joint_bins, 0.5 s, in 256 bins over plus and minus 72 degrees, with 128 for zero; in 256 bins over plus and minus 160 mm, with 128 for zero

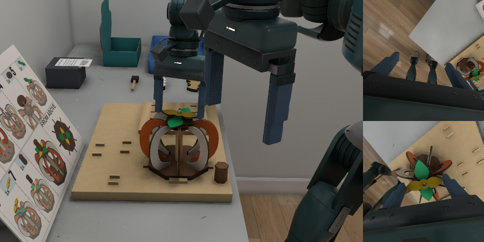R joints 68 72 -69 124 -96 84 11, 386 -274 165, 11 12 -99, 64 -77 -3, 88. L joints 111 22 -94 76 -72 99 -125, 512 94 338, 0 0 -100, 0 -100 0, 110. Torso joints 415. Base. Camera 820 475 563, -45 -77 -44, -87 50 2

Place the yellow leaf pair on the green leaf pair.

127 128 127 128 127 127 128 180 128 128 128 128 128 128 128 255 128 128 128 128
